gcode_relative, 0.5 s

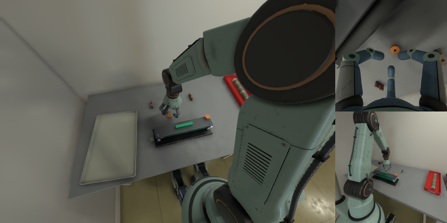R 391 83 54, 0 0 -100, 93 35 0, 34, tips 0 -25 132, 22 12 133, -22 13 133. Base. Head -14 56. Camera 51 193 591, 54 -14 -83, -24 -97 0

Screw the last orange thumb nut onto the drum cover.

G91 G1 X4.9 Y8.1 Z-21.7 A0.1 B-0.2 C14.7 S34.2
